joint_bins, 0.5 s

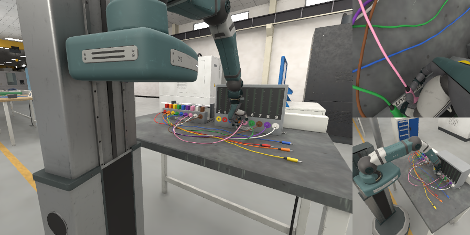R joints -72 73 69 17 -108, 304 623 45, 69 27 -67, -72 23 -65, 1, tips 18 35 107, 18 57 108, 7 44 64. Torso joints 820. Base. Camera 261 -334 260, -34 92 -20, 94 35 0

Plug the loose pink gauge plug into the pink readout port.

128 129 125 130 128 0 128 133 123 129 124 123 128 129 127 128 128 128 128
